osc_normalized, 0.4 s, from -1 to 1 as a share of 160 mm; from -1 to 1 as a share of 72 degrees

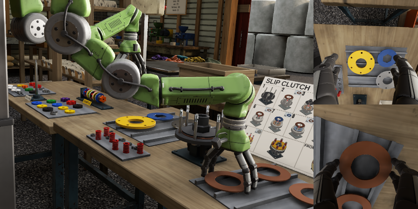R 422 -441 845, 0 0 -100, -16 99 0, 121, tips 19 -69 147, 18 68 147, -18 68 147, -18 -69 147. L 562 269 1037, 0 0 -100, 100 -1 0, 126, tips 18 74 147, 18 -74 147, -18 -74 147, -18 74 147. Base. Camera -318 -1005 1250, 62 75 -22, 78 -63 6

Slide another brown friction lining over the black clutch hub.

[0.000, -0.002, 0.120, 0.000, 0.000, 0.000, -0.67, 0.000, 0.010, 0.001, 0.000, -0.014, 0.002, 0.000, -0.011, 0.004, 0.000, 0.014, 0.002, 0.000, 0.000, 0.000, 0.000, 0.000, 0.000, -1.00, 0.000, 0.000, 0.000, 0.000, 0.000, 0.000, 0.000, 0.000, 0.000, 0.000, 0.000, 0.000, 0.000, 0.000, 0.000]
